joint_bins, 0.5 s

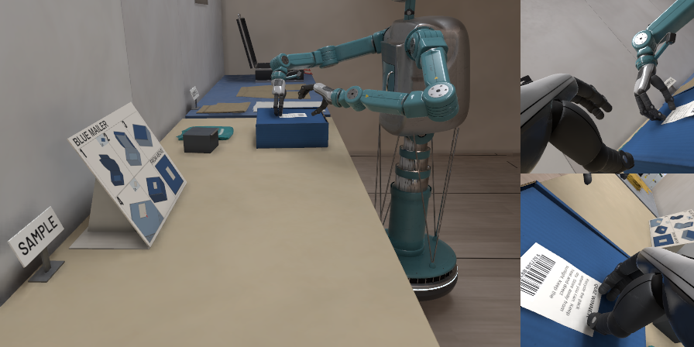R joints 80 16 -75 62 97 -61 -44, 575 -10 114, 1 4 -100, 15 99 4, 29, tips 15 25 124, 21 69 126, 4 69 125. L joints 7 63 -23 127 19 -4 40, 466 180 182, 55 -52 -65, -52 39 -76, 63, tips 15 -8 124, 21 -86 126, 4 -85 125. Torso joints 294. Base. Camera 570 1845 503, 5 -94 -34, -100 -4 -2

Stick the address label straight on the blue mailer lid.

128 128 128 128 128 128 128 93 128 128 128 128 128 128 128 128 128 139 160 118 112 136 159 137 211 128 133 128 128 122 128 128 122 128 128 128 128 128
